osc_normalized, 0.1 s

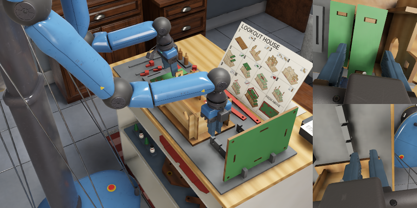R 570 -116 159, 0 0 -100, -84 -54 0, 17. L 416 276 154, 14 9 -99, 51 -86 -1, 58. Base. Camera 430 -1030 1063, -5 76 -65, 100 3 -5

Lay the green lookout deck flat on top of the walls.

[0.000, 0.000, 0.000, 0.000, 0.000, 0.000, 0.64, 0.000, 0.000, 0.000, 0.000, 0.000, 0.000, -0.23, 0.000, 0.000, 0.000]
